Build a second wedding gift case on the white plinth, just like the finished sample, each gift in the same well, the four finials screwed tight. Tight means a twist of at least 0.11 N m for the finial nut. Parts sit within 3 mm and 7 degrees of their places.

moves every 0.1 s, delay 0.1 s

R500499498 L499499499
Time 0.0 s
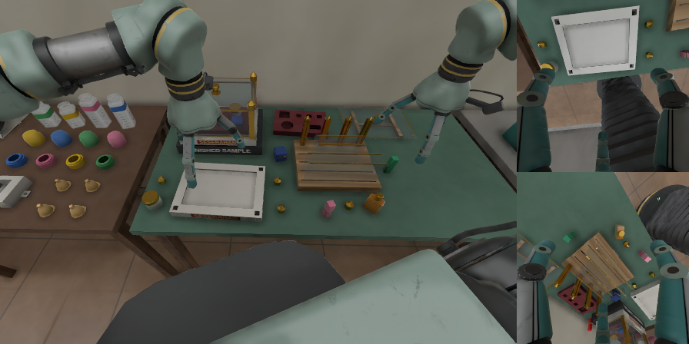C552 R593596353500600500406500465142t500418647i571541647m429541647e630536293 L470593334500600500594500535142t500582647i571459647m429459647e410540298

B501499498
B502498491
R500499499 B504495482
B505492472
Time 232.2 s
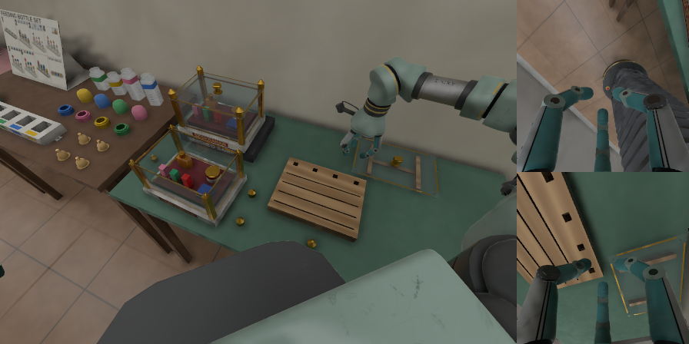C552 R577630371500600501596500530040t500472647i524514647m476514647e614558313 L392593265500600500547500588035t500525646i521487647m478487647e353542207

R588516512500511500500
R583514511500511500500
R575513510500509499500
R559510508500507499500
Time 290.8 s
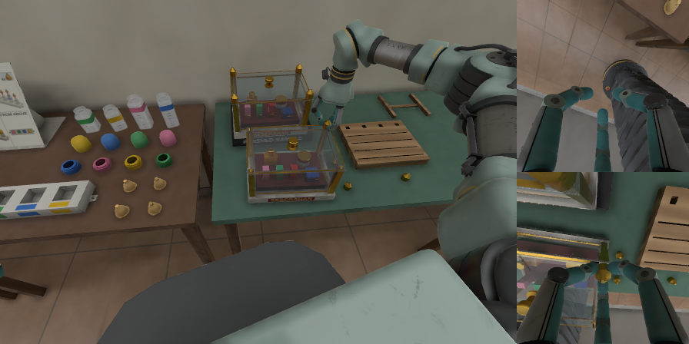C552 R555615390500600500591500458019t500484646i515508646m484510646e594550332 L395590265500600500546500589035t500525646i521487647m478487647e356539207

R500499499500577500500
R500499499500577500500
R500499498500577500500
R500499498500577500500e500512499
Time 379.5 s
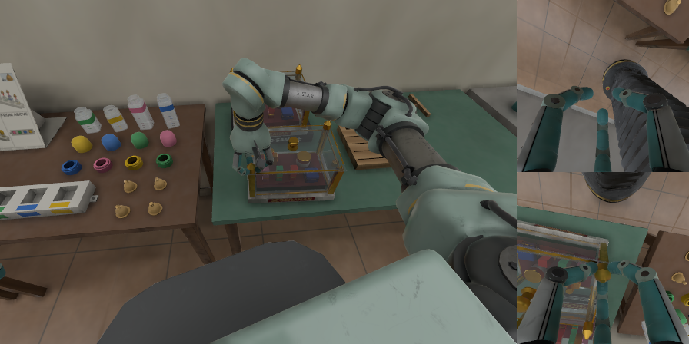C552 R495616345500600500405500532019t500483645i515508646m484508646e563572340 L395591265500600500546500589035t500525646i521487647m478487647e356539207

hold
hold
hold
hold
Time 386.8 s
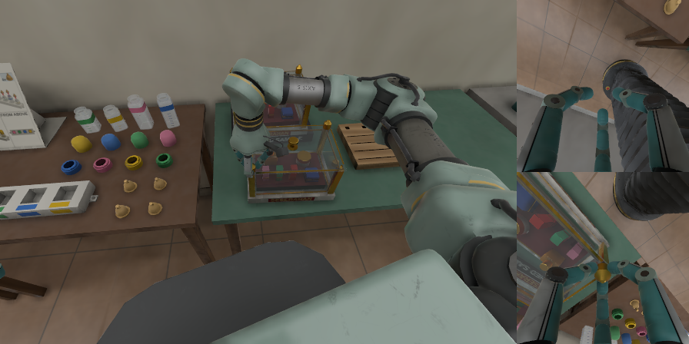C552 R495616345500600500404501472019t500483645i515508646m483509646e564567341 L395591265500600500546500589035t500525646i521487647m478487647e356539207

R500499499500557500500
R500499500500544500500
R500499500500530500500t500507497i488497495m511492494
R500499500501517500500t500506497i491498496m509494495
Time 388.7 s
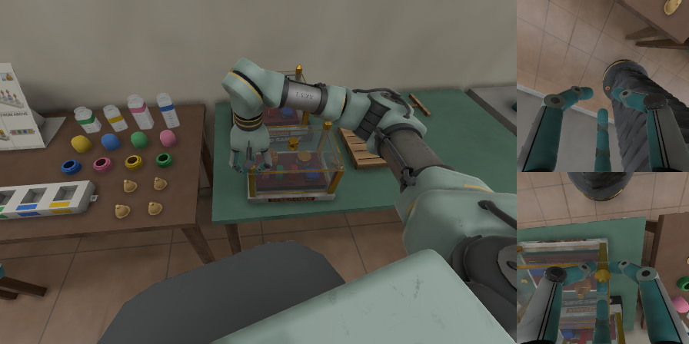C552 R495616345501600500413500550024t500480646i516509646m481510647e562573340 L395591265500600500546500589035t500525646i521487647m478487647e356539207

Ri503502500m498501500
R501499499t500498500i503502500
R501499499500497501500m500502499
R501498499500491501500t500498501m500501500
R501498499500480500500m500501500
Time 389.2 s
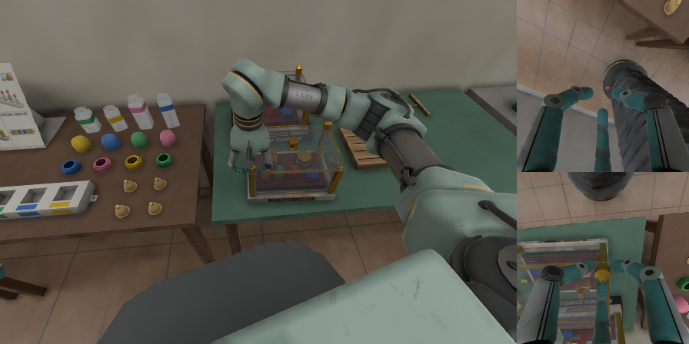C552 R495616345501600500413500549031t500477646i520512646m479511647e562573340 L395591265500600500546500589035t500525646i521487647m478487647e356539207

R501499499500467500500
R501499500500453500500
R501499500500441500500
R501499500500432500500i501500500
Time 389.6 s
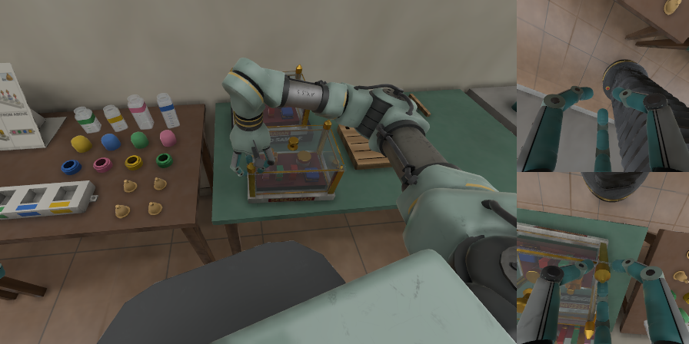C552 R495615345500600500402500522033t500476647i521512646m479512647e563570340 L395591265500600500546500589035t500525646i521487647m478487647e356539207

R501499499500427500500
R501499499500424500500
R501499499500424500500e502483502
R501499499500423500500
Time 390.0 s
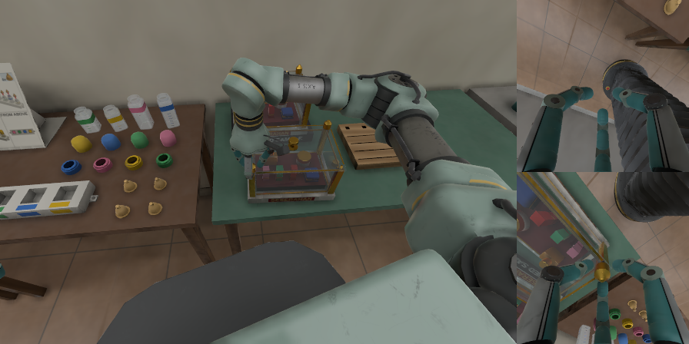C552 R495615345500600500414501450033t500476647i521512646m479512647e564564342 L395591265500600500546500589035t500525646i521487647m478487647e356539207

R501499499500424500500
R500499499500423500500
R500499500500423500500
R500499500500423500500
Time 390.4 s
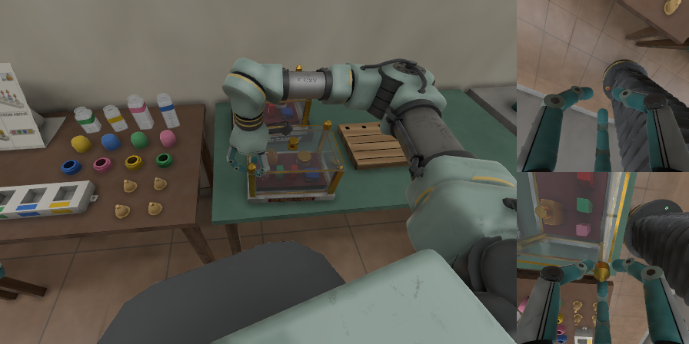C552 R495615345500600501478501402033t500476647i521512646m479512647e565558342 L395591265500600500546500589035t500525646i521487647m478487647e356539207

R501499499499424500500
R501499499499424500500
R501499499500423500500
R500499499500423501500
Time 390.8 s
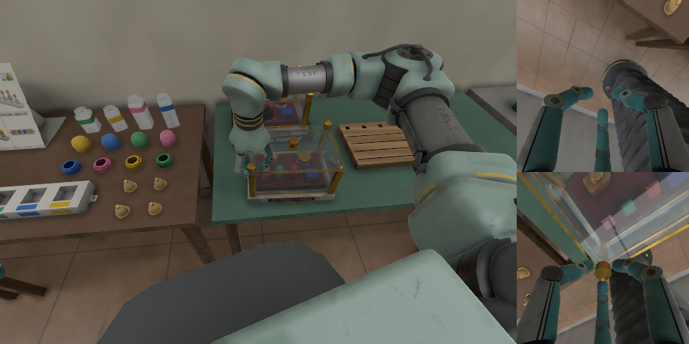C552 R495615345500600500556500417033t500476647i521512646m479512647e564552342 L395591265500600500546500589035t500525646i521487647m478487647e356539207

R500499499500423501500
R500499499500423500500
R501499499500423500500
R501500499500423500500
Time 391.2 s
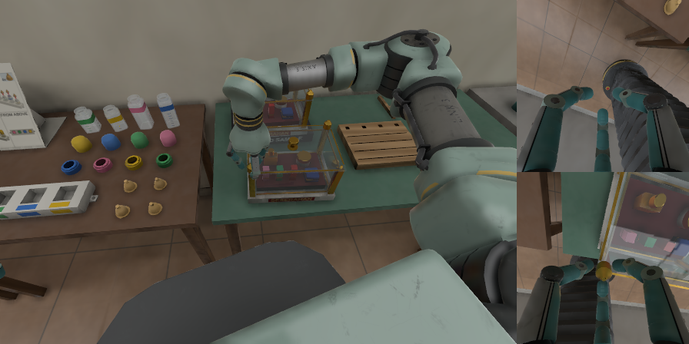C552 R494615345500600500599500486033t500476647i521512646m479512647e564546342 L395591265500600500546500589035t500525646i521487647m478487647e356539207

R501499499500424500500
R501500499500424500500
R501499499500423500500
R501499499499426500500
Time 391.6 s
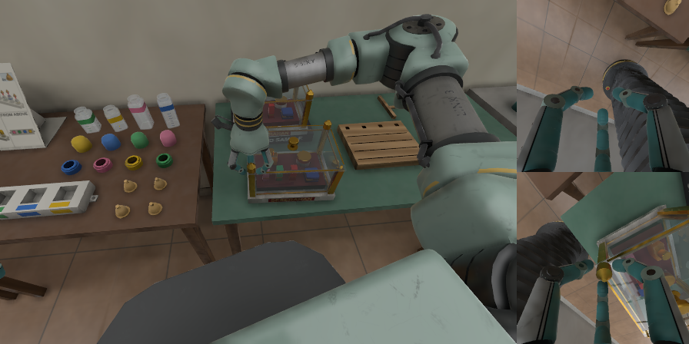C552 R494615345500600500578499563033t500476647i521512646m479512647e563541342 L395591265500600500546500589035t500525646i521487647m478487647e356539207

R501499499499433500500
R501499500500444500500t500506500i494497500m504498500
R501500500500456500500i492496500
R501500499500470500500t500506500i496498500m505498500
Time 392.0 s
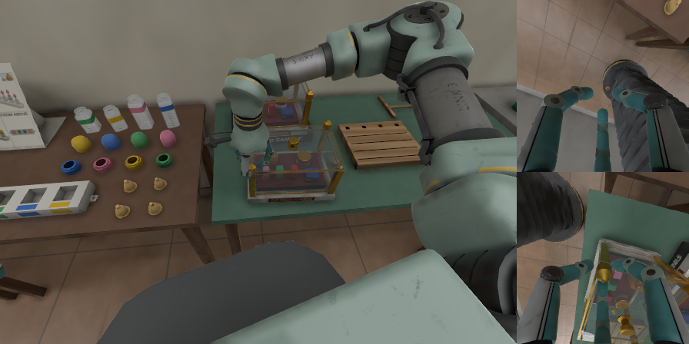C552 R495615345500600500515500599032t500477647i521512646m479512647e562537342 L395591265500600500546500589035t500525646i521487647m478487647e356539207

R501500499500482500500t500505500i496498500m505498500
R501500499500495500500t500501500i500499500m501500500
R501500499500507500500t500505498i494496497m506497497
R501500499500519500500t500509496i488493494m512494494
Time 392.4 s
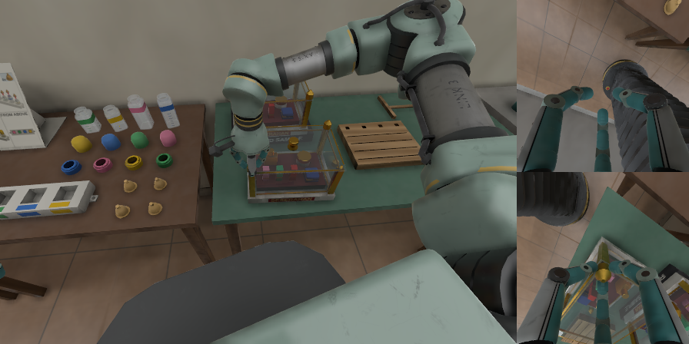C552 R495615345501600500489500599022t500482647i516510647m482510647e561536342 L395591265500600500546500589035t500525646i521487647m478487647e356539207

R501500499500533500500t500512494i484491491m516491491
R501499499500547500500t500507496i489494495m510494495
R501499499500559500500i489495495
R501499500500568500500
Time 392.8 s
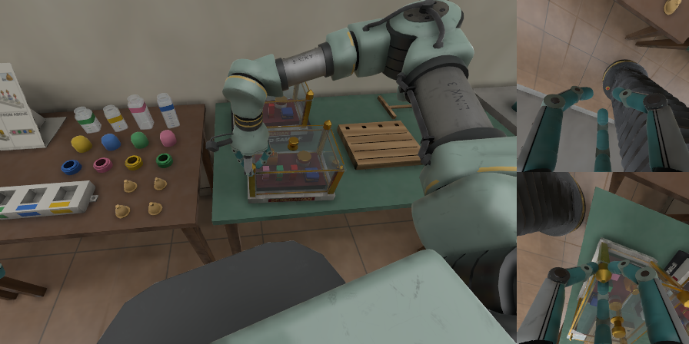C552 R495616345501600500517500598019t500484646i515509646m484510646e562537342 L395591265500600500546500589035t500525646i521487647m478487647e356539207

R501499499500573500500t500508497m510493495
R501499499501576500500t500509496i487494494m511492494
R501499499501577500500t500510496i485493493m513491493
R501499499501577500500t500511495i484493492m514491492
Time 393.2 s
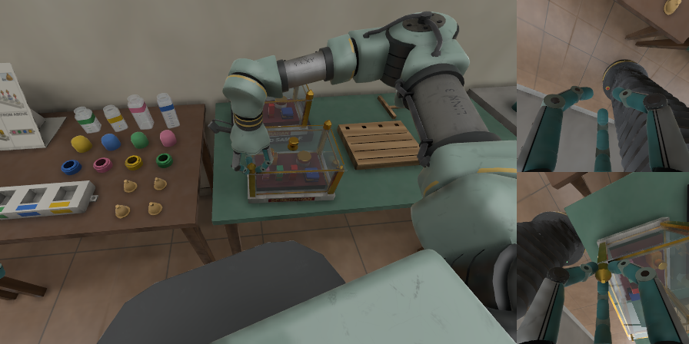C552 R495616345500600500580500560020t500483646i516508646m484510646e563541342 L395591265500600500546500589035t500525646i521487647m478487647e356539207

R501499499500577500500
R501499499500577500500
R501499499500577500500
R501499499500577500500
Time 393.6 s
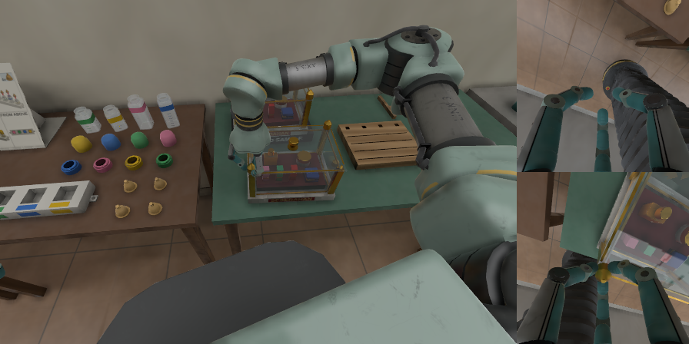C552 R495616345500600500598500482019t500484646i515508646m484509646e564546342 L395591265500600500546500589035t500525646i521487647m478487647e356539207

R500499498500577500500
R500499498500577500500e500521500
R500499498500576500500
R500499498500576500500
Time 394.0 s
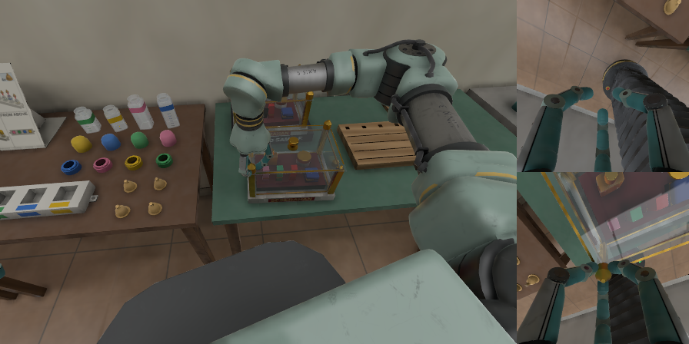C552 R495616345500600500554500416019t500484646i515508646m484509646e565551342 L395591265500600500546500589035t500525646i521487647m478487647e356539207

R500499499500576500500
R500499499500577500500
R500499499500577500500
R500499499501577500500i484495492m513491493
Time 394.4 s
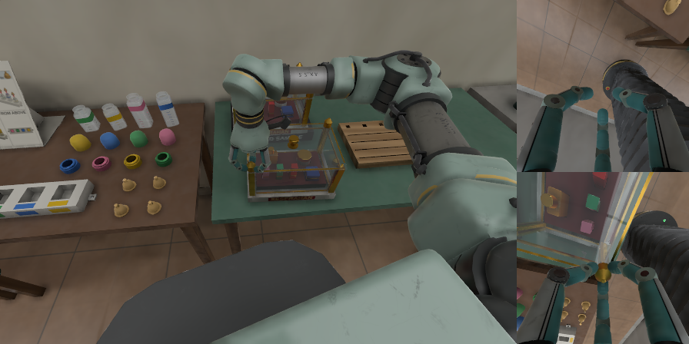C552 R494615348500600500476500403019t500484646i515508646m484509646e564557346 L394590268500600500546500589035t500525646i521487647m478487647e356540209

R500499499501577500500
R500499499501577500500e496526496
R500499499500577500500
R499499499500573500500
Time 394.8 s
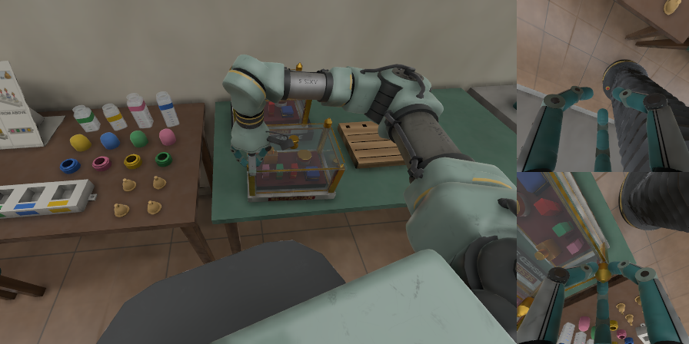C552 R494615348500600500412501452019t500484646i515509646m483509646e564564345 L394590268500600500546500589035t500525646i521487647m478487647e356539210

R500500499500567500500
R500499499500556500500
R500499499500544500500
R500499500500530500500t500509496i487495494m512493494
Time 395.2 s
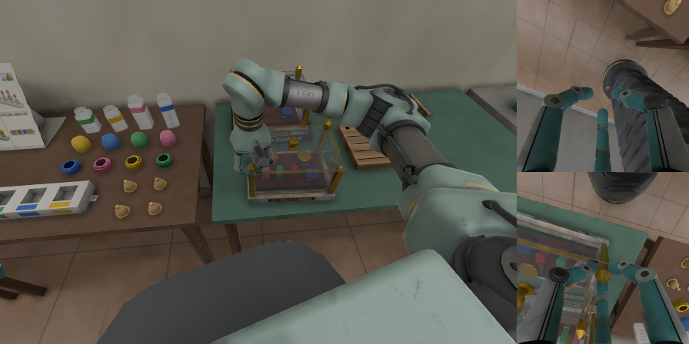C552 R495616345500600500403500524019t500484646i515509646m483509646e563571340 L395591265500600500546500589035t500525646i521487647m478487647e356539207

R500499500501517500500t500507497i489496495m510494495
hold
hold
R501499499500501500500m510495495
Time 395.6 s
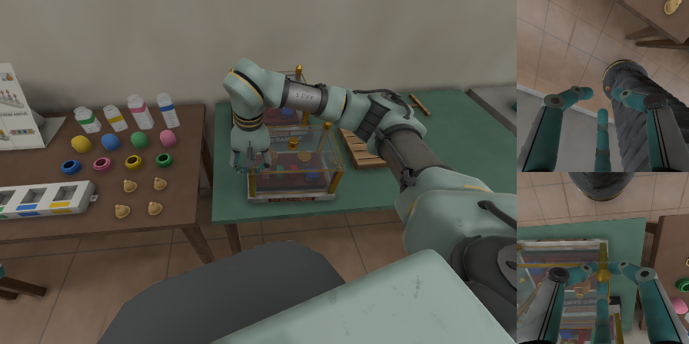C552 R495616345500600500413500549020t500483646i515509646m483509646e562573340 L395591265500600500546500589035t500525646i521487647m478487647e356539207

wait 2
Rt500504498i494498497m506497497
Rt500501500i499500500m501499500
Rt500498500i501501500m499500500
Rt500497500i502501500m498501500
Rt500496500i503502500m497502500
Rt500495500i504502500m496502500
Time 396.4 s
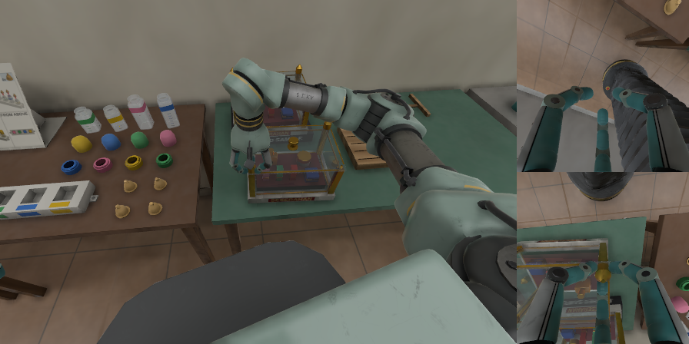C552 R495616345500600500413500549023t500481647i516510646m481510647e563573340 L395591265500600500546500589035t500525646i521487647m478487647e356539207

Ri504502500m497502500
Rt500497500m499501500
hold
hold
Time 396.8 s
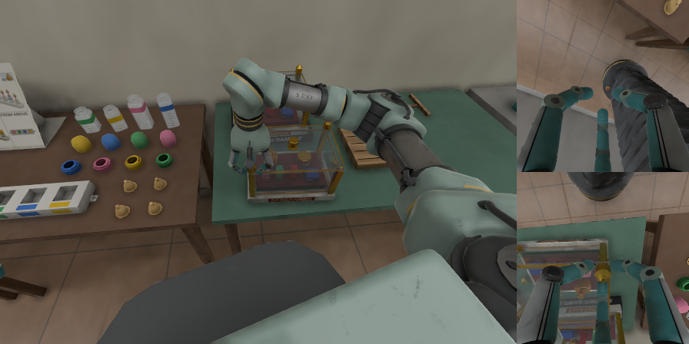C552 R495616345501600500413500549033t500476647i521512646m478512647e563573340 L395591265500600500546500589035t500525646i521487647m478487647e356539207

R500499499500497500500
R500499499500490500500
R500499500500480500500
R501499500500467500500
R501499500500454500500
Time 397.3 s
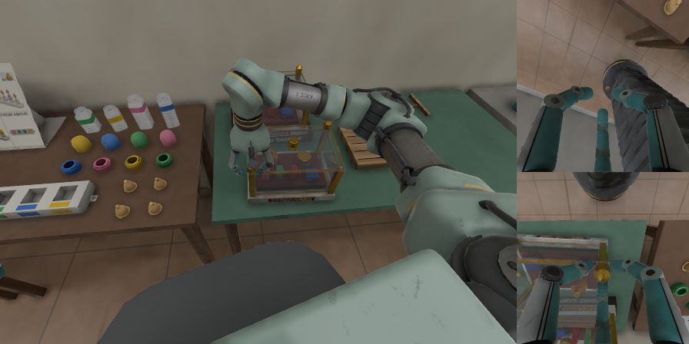C552 R495616345501600500408501538033t500476647i521512646m478512647e562573340 L395591265500600500546500589035t500525646i521487647m478487647e356539207

R501499499500441501500
R501499499500432501500
R501499499500427500500
R501499500500425500500
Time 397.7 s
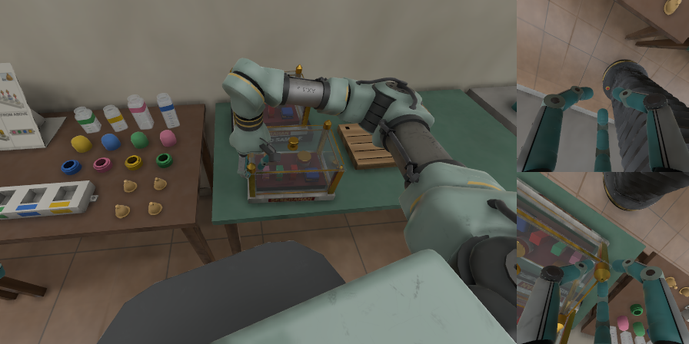C552 R495616345500600500403500477033t500476647i521512646m478512647e564568341 L395591265500600500546500589035t500525646i521487647m478487647e356539207

R500499500500424500500
R501499500500424500500
R501499499500424500500
R501499499500424500500
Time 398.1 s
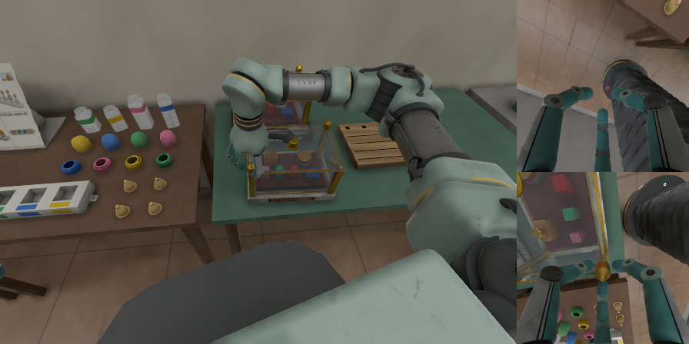C552 R495616345500600501450501414033t500476647i521512646m478512647e565561342 L395591265500600500546500589035t500525646i521487647m478487647e356539207

R501499499500423500500
R500499499500423500500
R501499499500423500500
R500499499500424500500
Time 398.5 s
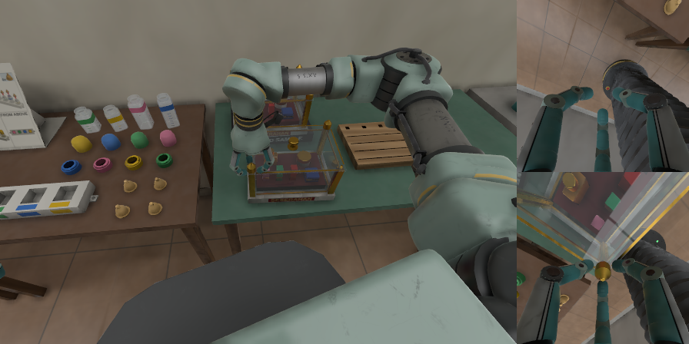C552 R495616345500600500529500404033t500476647i521512646m478512647e565554342 L395591265500600500546500589035t500525646i521487647m478487647e356539207

R501499499499424500500
R500499499499424500500
R501499499500423500500
R501500499500423500500
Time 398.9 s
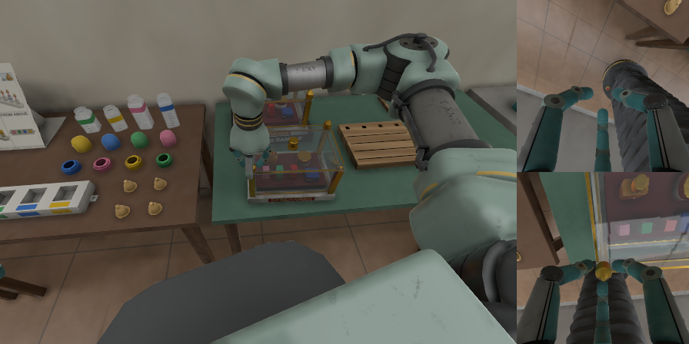C552 R494616345500600500590500456033t500476647i521512646m478512647e564548343 L395591265500600500546500589035t500525646i521487647m478487647e356539207

R501499499500423501500
R501499499500424500500
R501499499500424500500
R501499499500424500500
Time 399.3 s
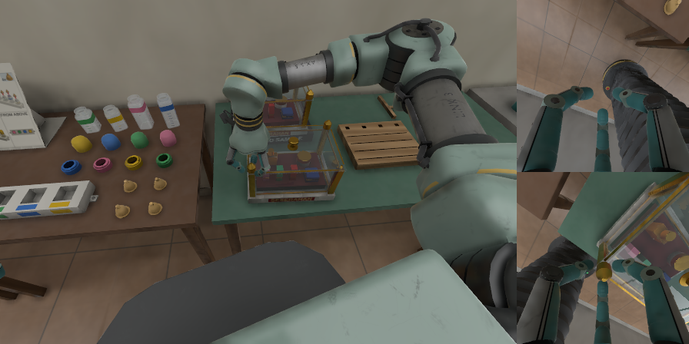C552 R494616345500600500593500536033t500476647i521512646m478512647e563543342 L395591265500600500546500589035t500525646i521487647m478487647e356539207

R501500499500423500500
R501499499500426500500
R501499499500433500500
R501499499500444500500t500505500i494496500m507497500
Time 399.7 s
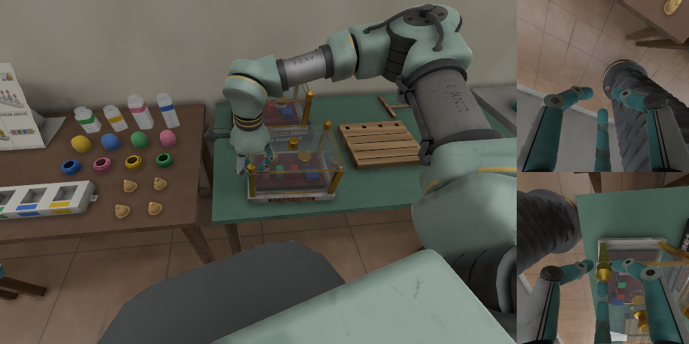C552 R495616345500600500539499592033t500476647i521512646m478512647e562538342 L395591265500600500546500589035t500525646i521487647m478487647e356539207

R501500499499457500500i491495500m510495500
R501500500500470500500t500505500i494496500m506497500
R501500500500483500500t500505500i498499500m500500499
R501500499500495500500t500505500i501500499m500501499
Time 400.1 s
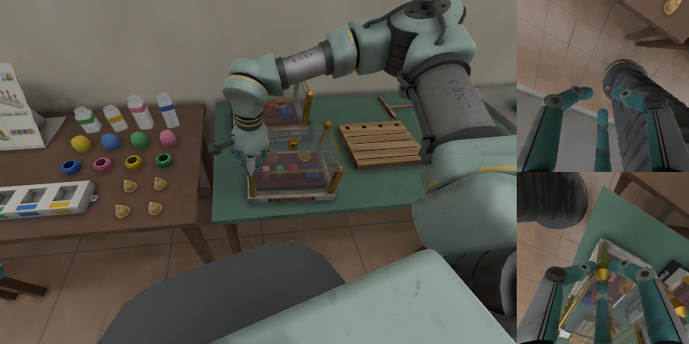C552 R495616345500600500493500600022t500481647i516509647m483509648e561536342 L395591265500600500546500589035t500525646i521487647m478487647e356539207

R500500499500506500500t500503499i495497498m507497498
R500500499500519500500t500508496i487492494m515491494
R500500500500533500500t500513492i479488488m522487488
R501500499500547500500t500511494i483491491m518489490
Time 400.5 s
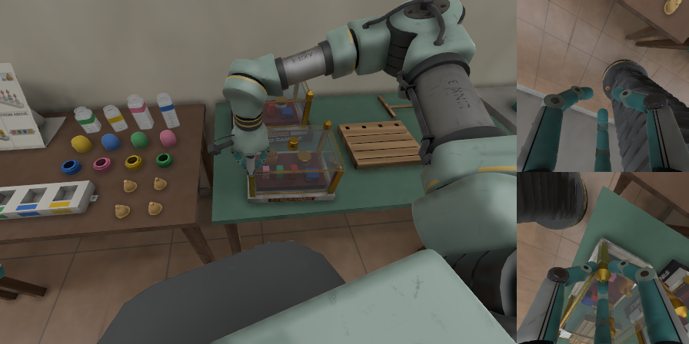C552 R495616345501600500501500600020t500483647i515508647m484509647e561536342 L395591265500600500546500589035t500525646i521487647m478487647e356539207

R501500499500559500500t500512494i483492491m519489490
R501499499500568500500t500510495i485493492m516491491
R501500499500573500500t500511495i483493492m517490491
R500500499500576500500t500512494i481492490m519489489
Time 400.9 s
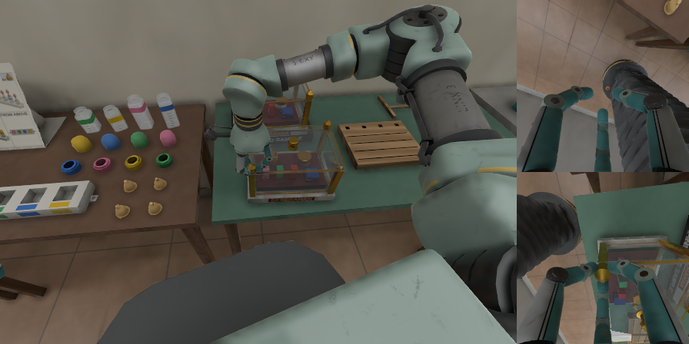C552 R495616345501600500559500581019t500483646i515508646m484509647e562538342 L395591265500600500546500589035t500525646i521487647m478487647e356539207

R500500499501577500500t500514493i479491488m521487487e505518501
R500500499501577500500t500515493i479490488m522487487
R500499499501577500500
R500499499500577500500
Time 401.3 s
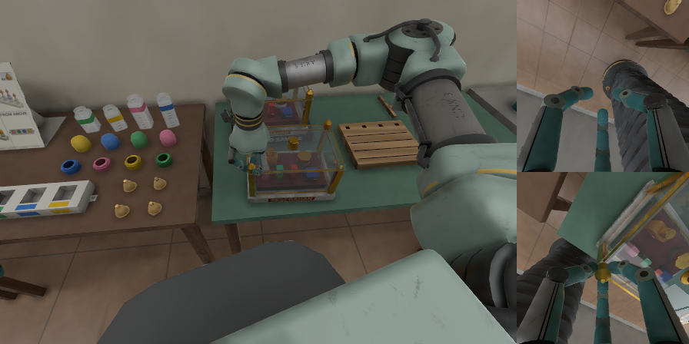C552 R494615345500600500599500512019t500483646i515508646m484509647e563543342 L395590265500600500546500589035t500525646i521487647m478487647e356539207

R500500499500577501500
R500500499500576501500
R500500499500576500500
R500499499500576500500
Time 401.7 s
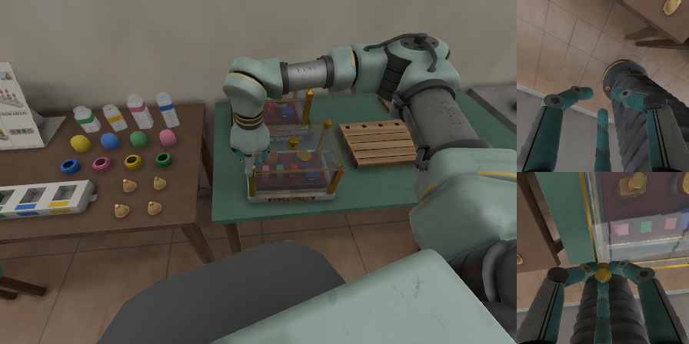C552 R494616348500600500577500436019t500483646i515508646m485509647e563549346 L394591268500600500546500589035t500525646i521487647m478487647e356540209

R500499499500577500500i478491488m521486487
R500500499501577500500
R500500499501577500500
R500500499501577500500
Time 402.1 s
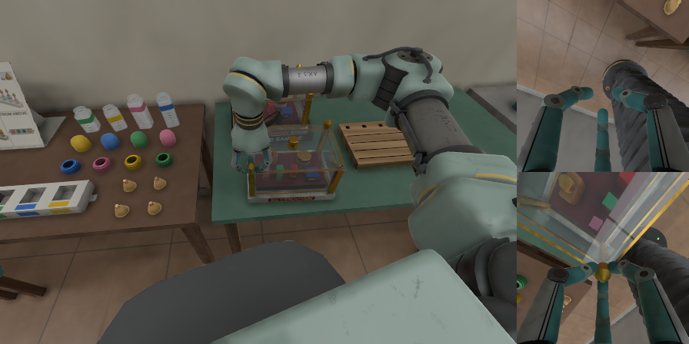C552 R494616348500600500505500400019t500483646i515508646m484509647e564555346 L394591268500600500546500589035t500525646i521487647m478487647e356540209

R500500499500577500500
R500499499500577500500
R500500499500577500500e498526497
R500500499500577500500
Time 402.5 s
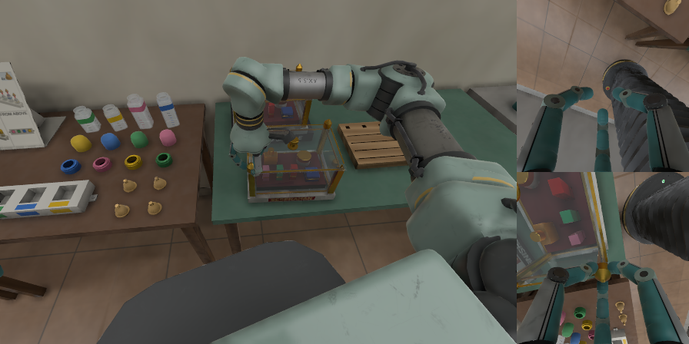C552 R494616348500600500430500428019t500483646i515508646m484509647e564561346 L394591268500600500546500589035t500525646i521487647m478487647e356540210

R500500499500577500500
R500500500500573500500t500515492i478492488
R500500500500567500500
R500500500501557500500
